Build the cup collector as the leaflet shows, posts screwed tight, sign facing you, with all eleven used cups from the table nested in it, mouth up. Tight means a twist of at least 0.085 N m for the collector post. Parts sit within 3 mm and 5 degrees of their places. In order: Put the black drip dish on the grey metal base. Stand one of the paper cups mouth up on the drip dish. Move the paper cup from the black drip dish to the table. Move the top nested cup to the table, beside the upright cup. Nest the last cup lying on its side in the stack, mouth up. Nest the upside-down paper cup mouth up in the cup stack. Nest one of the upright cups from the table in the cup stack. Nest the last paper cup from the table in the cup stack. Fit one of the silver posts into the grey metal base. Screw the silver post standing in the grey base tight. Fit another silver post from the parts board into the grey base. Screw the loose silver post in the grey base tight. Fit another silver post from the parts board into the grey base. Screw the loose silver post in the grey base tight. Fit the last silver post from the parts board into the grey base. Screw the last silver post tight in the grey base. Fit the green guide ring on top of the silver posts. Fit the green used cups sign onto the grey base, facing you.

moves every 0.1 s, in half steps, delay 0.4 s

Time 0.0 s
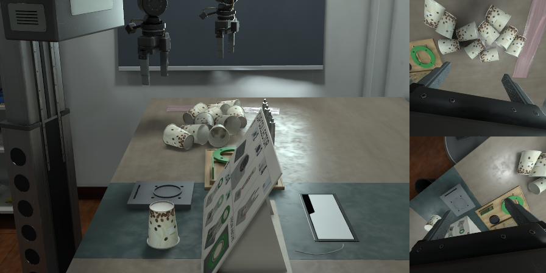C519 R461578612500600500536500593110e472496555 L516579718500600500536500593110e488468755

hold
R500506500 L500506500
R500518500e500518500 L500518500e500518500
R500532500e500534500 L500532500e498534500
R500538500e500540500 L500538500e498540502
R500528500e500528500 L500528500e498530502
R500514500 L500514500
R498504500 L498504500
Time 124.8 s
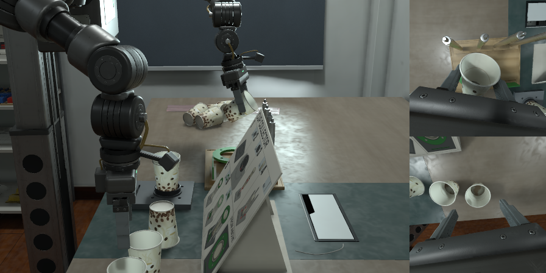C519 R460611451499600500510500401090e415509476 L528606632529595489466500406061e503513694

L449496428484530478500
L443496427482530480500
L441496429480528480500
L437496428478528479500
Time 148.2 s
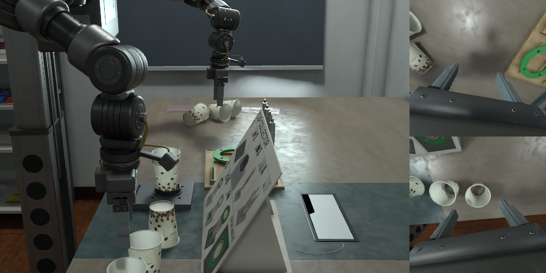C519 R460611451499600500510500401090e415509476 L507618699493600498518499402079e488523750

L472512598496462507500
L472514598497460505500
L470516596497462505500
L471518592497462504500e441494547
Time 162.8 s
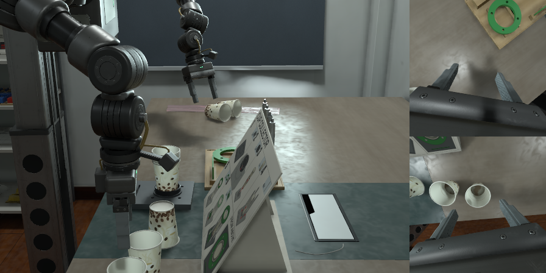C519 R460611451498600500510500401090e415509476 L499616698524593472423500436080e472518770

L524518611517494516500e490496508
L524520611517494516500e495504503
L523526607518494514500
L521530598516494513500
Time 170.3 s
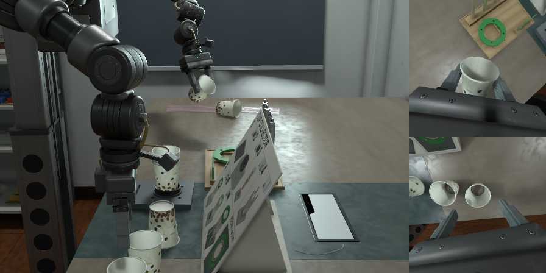C519 R460611451499600500510500401090e415509476 L496604681532586460421501438062e473522769

L475492385477506483500e486608448
L475494385477506483500e464626448
L475496385477506485500
L476492387477506485500
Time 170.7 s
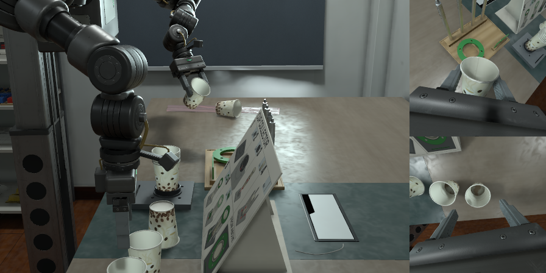C519 R460611451499600500510500401090e415509476 L491600655540574446418501442062e479540755

L476494387477506483500
L476494387477506483500
L476494387477506483500e431596406
L476494387477506483500e442576403
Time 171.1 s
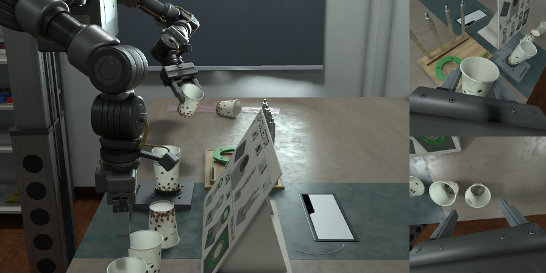C519 R460611451499600500510500401090e415509476 L486599634544562435416501445062e474558746

L476494387477504485500e451560402
L474494387475504485500e457546401
L472494386477506485500e463532403
L472494388477506485500e466524405
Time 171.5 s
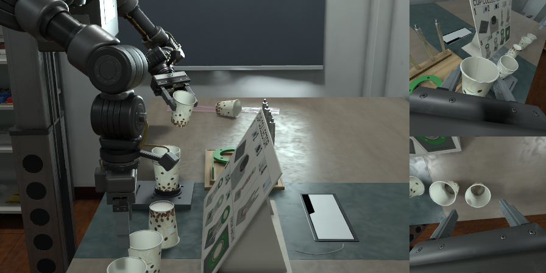C519 R460611451499600500510500401090e415509476 L481598611546547424414501449062e460581729

L474494397478506485500
L479496414482504488500
L484496440487504491500
L490498461491504494500
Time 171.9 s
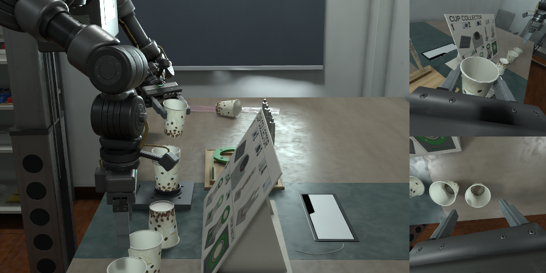C519 R460611451499600500510500401090e415509476 L476596585547527416412502452062e450592704

L495500483495502497500
hold
hold
hold
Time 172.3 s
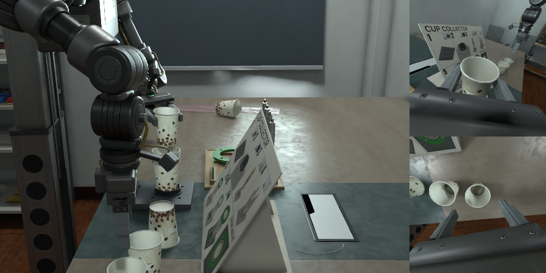C519 R460611451499600500510500401090e415509476 L472596570546515412411503454062e447593694

L500506500
L500514500
L500528500
L500540502
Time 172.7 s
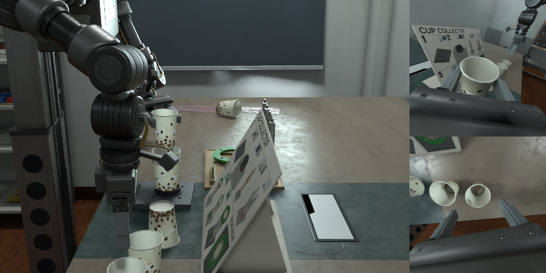C519 R460611451499600500510500401090e415509476 L471596568545512412411503454062e446594692

L498552502500500502500
L498554502
L498548502
L500538500
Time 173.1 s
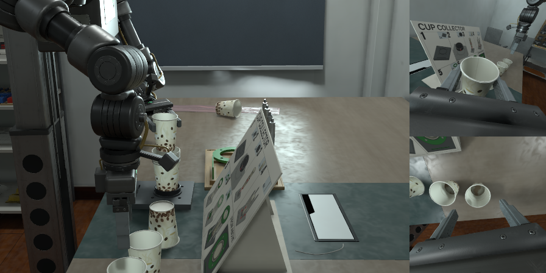C519 R460611451499600500510500401090e415509476 L472600567545512412411503455062e446594692

L500526500
L500516500502500500526
hold
hold
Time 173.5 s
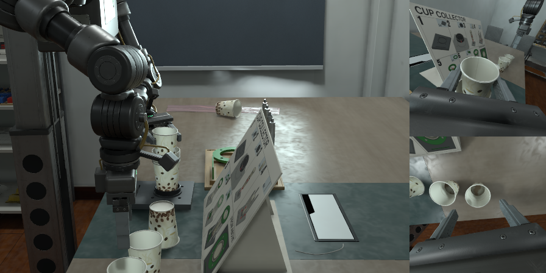C519 R460611451499600500510500401090e415509476 L471610568545512412411502454062e443595692

hold
hold
hold
L498492510
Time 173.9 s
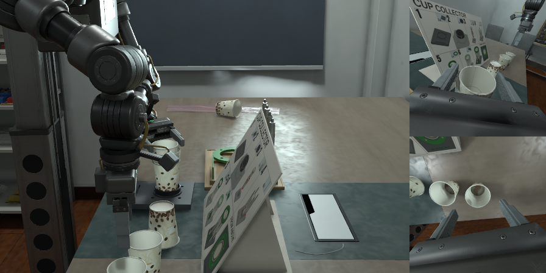C519 R460611451499600500510500401090e415509476 L471612567545513412411502455088e442595691

L496484520
L496476540504498503500
L502476560507498506500
L514482582514496509500
L525490597518492510497
L533498607522490513500
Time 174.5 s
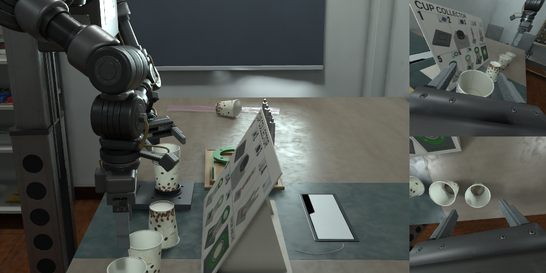C519 R460611451499600500510500401090e415509476 L471610570545513412411502454088e443595695

L539504610523490515500
L540506612523490515500e537466591
L540506612523490515500
L540508612523490515500
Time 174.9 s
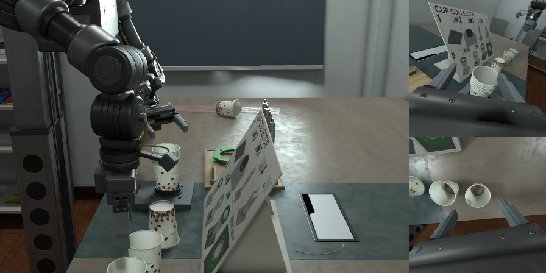C519 R460611451499600500510500401090e416509476 L474607587548525416413502451088e446594712

L540508614523490517497
L538508614523490517500
L538506614523490517500
L538506612523490519500
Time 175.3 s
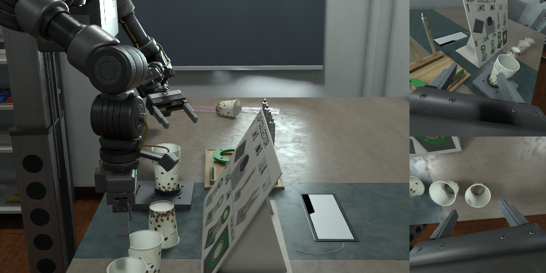C519 R460611451499600500510500401090e415509476 L480608607549541423416501446085e451588725

L538508612523490519500e566388567
L538510614523490519500
L538510616523490519497
L537510618522490521500
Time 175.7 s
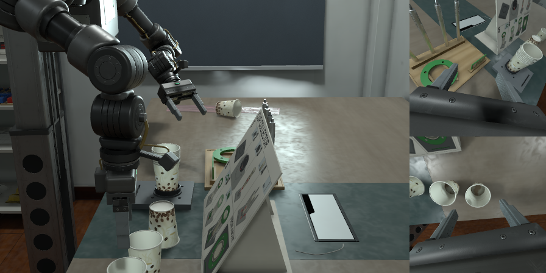C519 R460611451499600500510500401090e415509476 L489610633548560436420501440082e462570747

L537510620524490521500
L537512618524490523500
L535512617522490523500e508426532
L536512615522490523500e502436531
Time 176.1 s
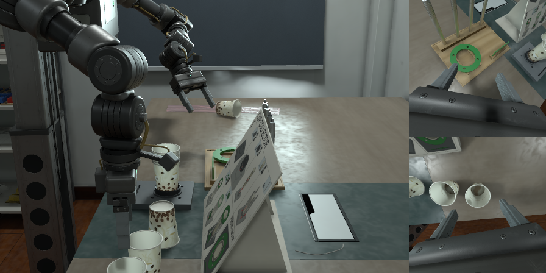C519 R460611451499600500510500401090e416509476 L495611652545572447424500436079e469554756

L535512617522490521500e499442526
L534514615520490522500
L534514615520490522500
L534514613520490522500
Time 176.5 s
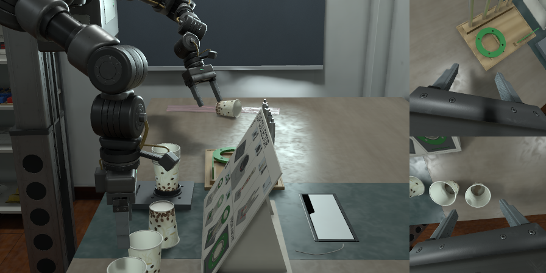C519 R460611451499600500510500401090e416509476 L502613676536585462428500431079e472538765

L534514615520490522500
L532514613518490522500
L532514615518490522500
L532516613518490522500
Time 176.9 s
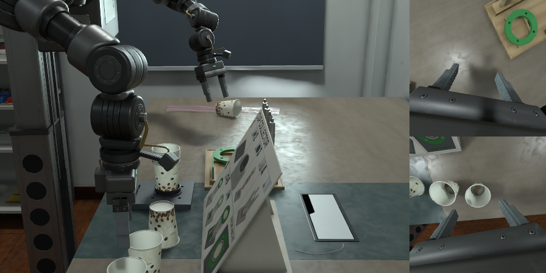C519 R460611451499600500510500401090e415509476 L509615699525594476433499426079e470528770

L532516613518490522500
L533516611518490522500
L531518610518490522500
L532522604516492522500
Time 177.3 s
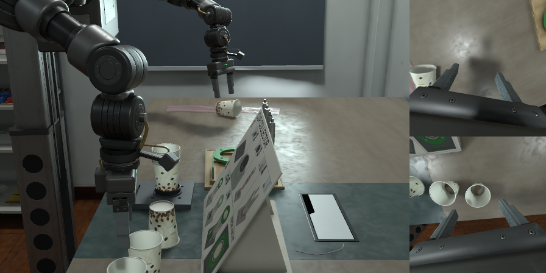C519 R460611451499600500510500401090e415509476 L516618722511599490438499421079e471524770

L527528599516492520500
L520534580513494515500
L512538560510496512500
L507536534
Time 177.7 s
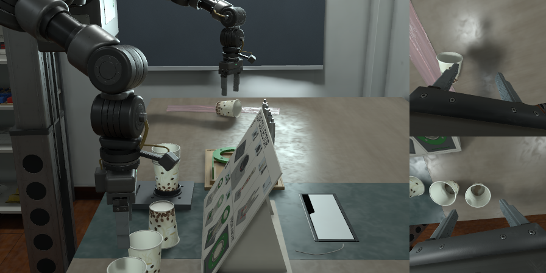C519 R460611451499600500510500401090e415509476 L523622748493600503445499416079e479524762

L503530517504500501500
L499518506
hold
hold
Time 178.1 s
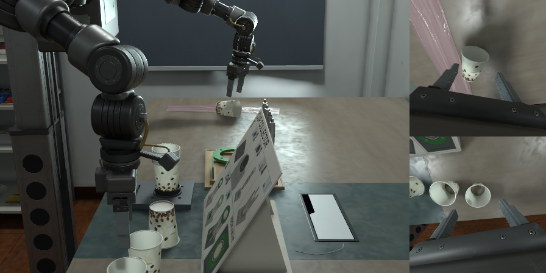C519 R460611451499600500510500401090e415509476 L526628762483598508449498414079e486529751

hold
hold
hold
L500508500
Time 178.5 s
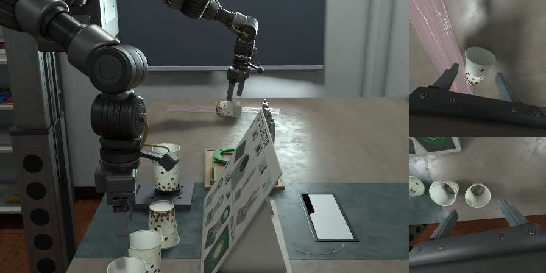C519 R460611451499600500510500401090e415509476 L526632764482598510449500414079e487533747

L498516502500502500500
L494530501
L493538503500504502500
L493546503
L493546503500504500497
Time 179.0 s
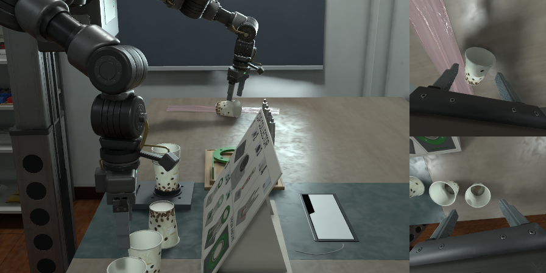C519 R460611451499600500510500401090e415509476 L527632764483598510449500414079e487533747

L493542505502502498496
L493532505
L495522503500500500497
L498512502
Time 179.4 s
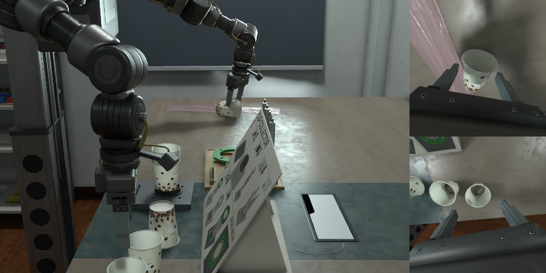C519 R460611451499600500510500401090e415509476 L525640764482598510447499415079e488541740

L500506500
hold
hold
L500500502500500500497
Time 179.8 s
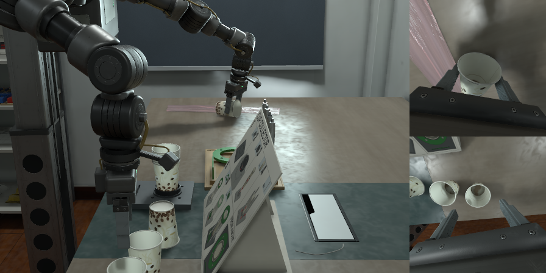C519 R460611451499600500510500401090e415509476 L524646765482598511446500416072e487546737

L500500502500500500496
hold
hold
hold
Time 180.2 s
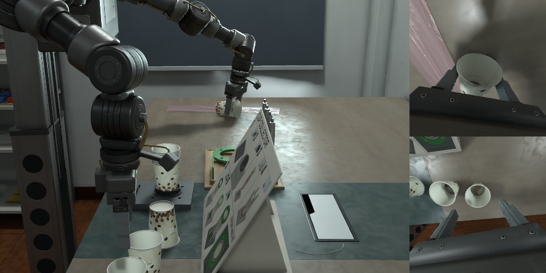C519 R460611451499600500510500401090e415509476 L524647765482598511446499416072e487547735

L500500500500500500497
L500500500500500500496
hold
hold
hold
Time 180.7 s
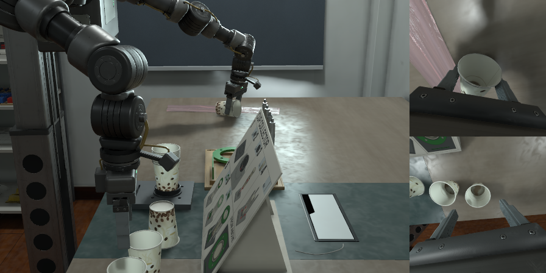C519 R460611451499600500510500401090e415509476 L524647765482598511446499416067e487547735

L500500500500500500497
L500500500500500500496
hold
hold
hold
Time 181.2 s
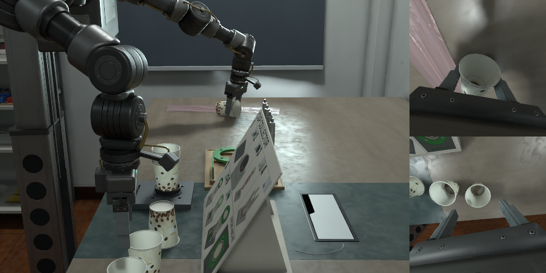C519 R460611451499600500510500401090e415509476 L524647765482598511446499416064e487547735

hold
L500492502e498482522
L500482502e497470534
L500466502e494458548
L500454500
L500446500
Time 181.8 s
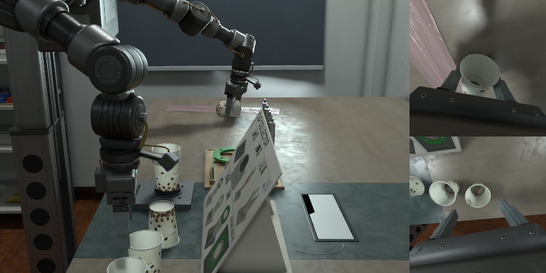C519 R460611451499600500510500401090e415509476 L524647765482598511446499416061e487547735

L500446500
L500458500
L498472500
hold
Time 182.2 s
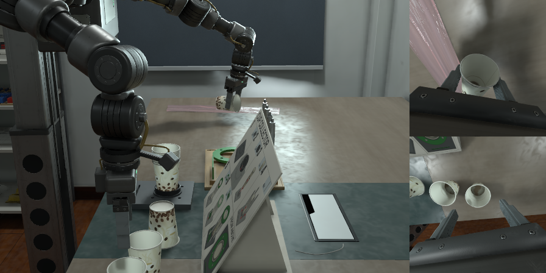C519 R460611451499600500510500401090e415509476 L524638765482598511446500416061e486537746

L500496500
hold
hold
hold
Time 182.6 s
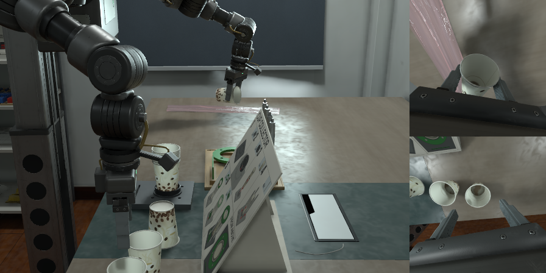C519 R460611451499600500510500401090e415509476 L524632765482598511446500416061e485532751

L496494491498500498500
L492488478497502495500
L488476457496502491500
L484464440492504488500
L480454420491506486500
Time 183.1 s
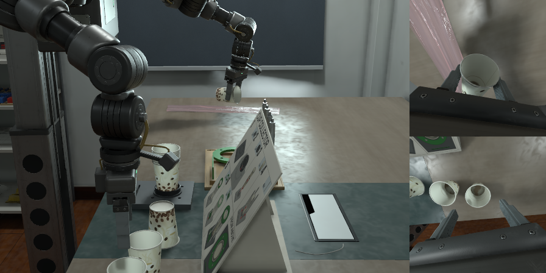C519 R460611451499600500510500401090e415509476 L524632765482598511446499416061e485532751

L478448408489508485500
L475450401487508485500
L476450399485506483500
L474454399485506483500
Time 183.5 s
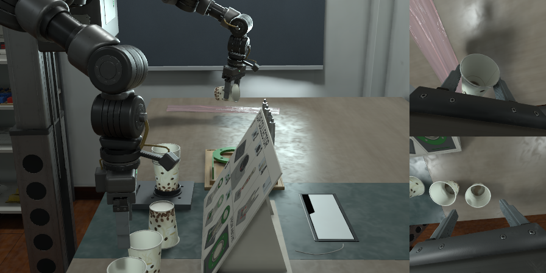C519 R460611451499600500510500401090e415509476 L522626755489599508444500417061e478525763

L472456396485508485500
L472460396485508485500
L473464392485508485500
L473468394485508485500
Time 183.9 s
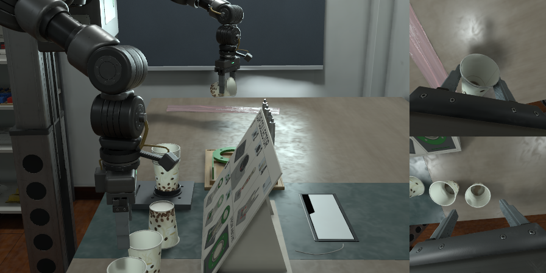C519 R460611451499600500510500401090e415509476 L517616735501600500440500420061e472521770

L473470392483508484500
L473472392483508482500
L473476392483508482500e524508474
L471480390483510484500
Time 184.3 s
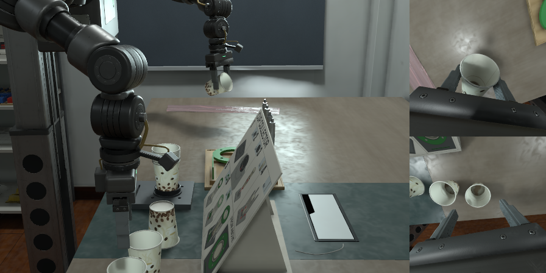C519 R460611451499600500510500401090e415509476 L511608714513599490436500423061e472521770

L469482390483510484500
L470486388483508484500
L472488388483508484500
L469492390481508484500
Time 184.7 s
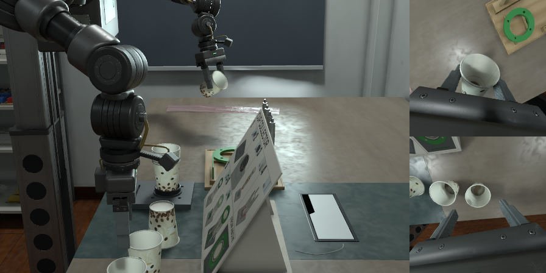C519 R460611451499600500510500401090e415509476 L507603695522595479432500427061e475523767

L469492390481508484500
L469494390481508484500e527548430
L470496388482510486500
L468496387480510486500
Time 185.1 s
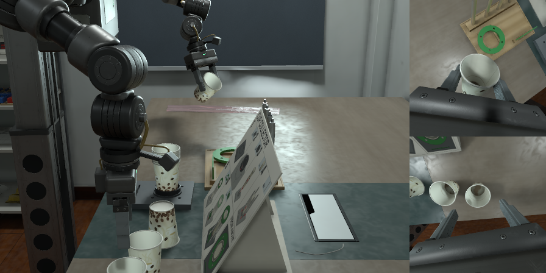C519 R460611451499600500510500401090e416509476 L500600670532588465427499432061e484531754

L468496387480508486500
L467496389481508484500
L467494389481508484500
L467494389478510485500e433618460
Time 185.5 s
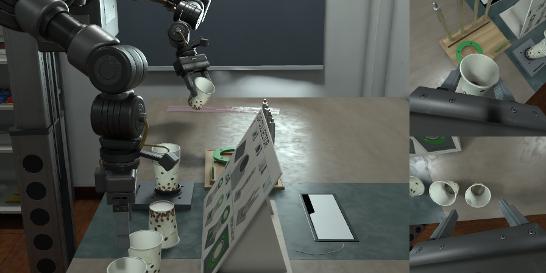C519 R460611451499600500510500401090e415509476 L495599650538580454424499436061e488538742

L466492389478510485500e414626462
L469492394478508485500e407618455
L469492394478508485500
L473492392478508485500
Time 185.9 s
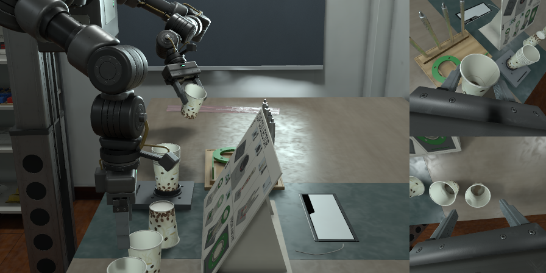C519 R460611451499600500510500401090e415509476 L487598624543568440419499441061e482561727

L473492392478508485500
L471494392478508485500
L471494394478508485500
L473494403480506488500
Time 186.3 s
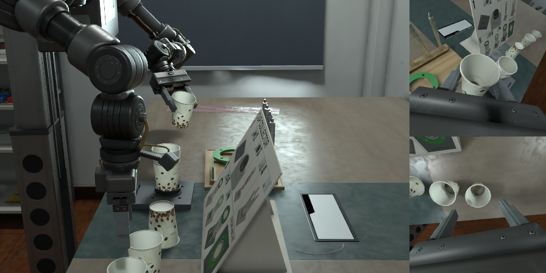C519 R460611451499600500510500401090e415509476 L480597601544555429415498447061e467581714

L474494415482506490500
L482496439487504493500
L489498463491504494500
L495500483
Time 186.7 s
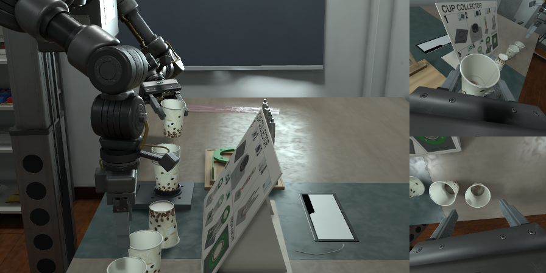C519 R460611451499600500510500401090e415509476 L475596582544542421413499451061e461586701

hold
hold
hold
hold
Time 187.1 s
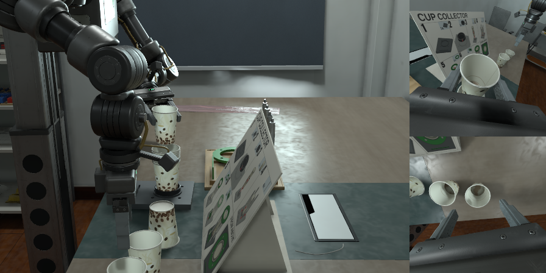C519 R460611451499600500510500401090e415509476 L471595568543532415411499454061e457588689

L500506500
L500514502
L500528502
L500538502
L502548500
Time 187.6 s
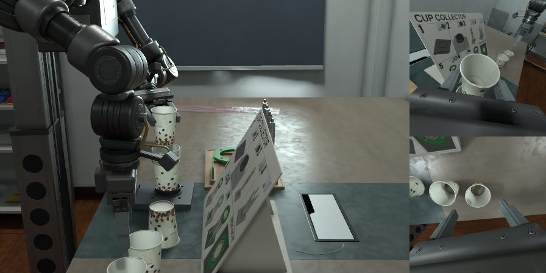C519 R460611451499600500510500401090e415509476 L471595568543531415411499455061e457588689

L500552500
L500546500
L500536502
L500524502
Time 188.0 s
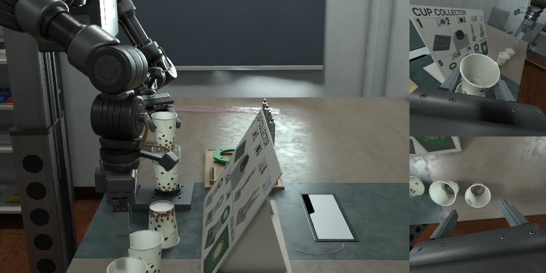C519 R460611451499600500510500401090e415509476 L471600568543531415411499455061e456589690

L500514502500498502527
L500504500
L500502500500500500500
hold
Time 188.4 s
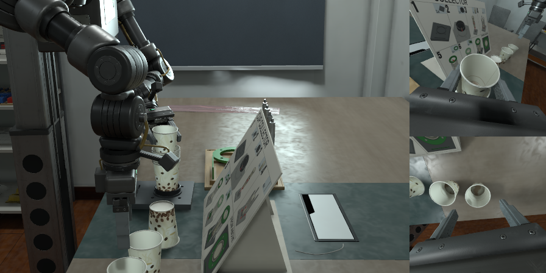C519 R460611451499600500510500401090e415509476 L471609568543531415411499455061e453590690

hold
hold
hold
hold
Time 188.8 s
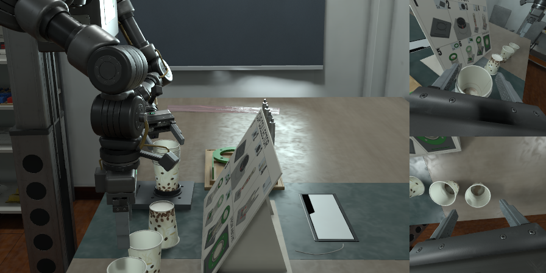C519 R460611451499600500510500401090e415509476 L471611568543531415411498454088e452591690

R498500508501500496500 L497490505
R498500518500500490500 L493482513
R498498532502500482500 L487468526
R497498546501502476500 L482460537
R494496560502502468500 L477452552
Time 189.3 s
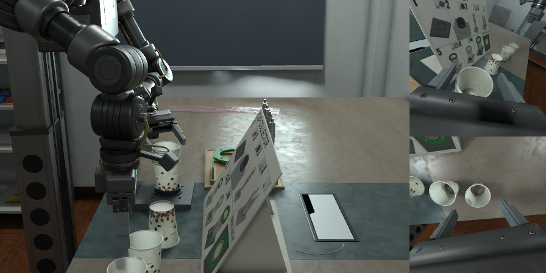C519 R460611452500600500510500401090e415509476 L471611568543532415411498454088e452591691

R494496570504502462497 L477452565
R493496576504502460496 L482460576
R495496573504502462500 L492474578
R497498546503500474500e457486512 L499488555
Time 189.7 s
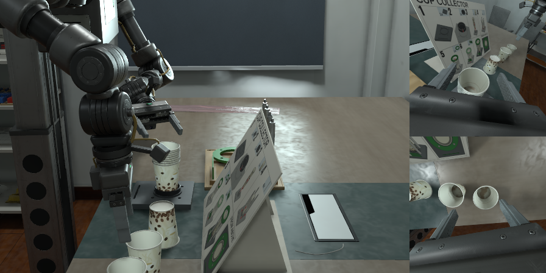C519 R460611458512599500510499400090e407507477 L468605573543531415411498454088e453591694

R500498518e498474502
Re526466495 L502500500
Re532468494
R500502500500500500503e529472496
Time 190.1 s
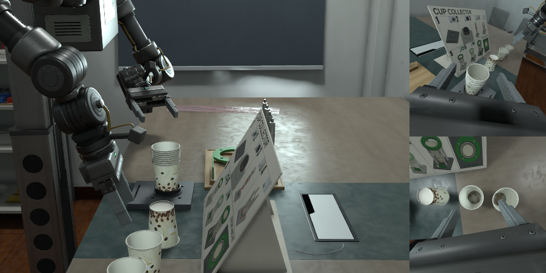C519 R459611472537593502508499400086e389504480 L465598588543532415411499454088e453591707

Re531474496
Re533474497
Re535476497
Re531476498
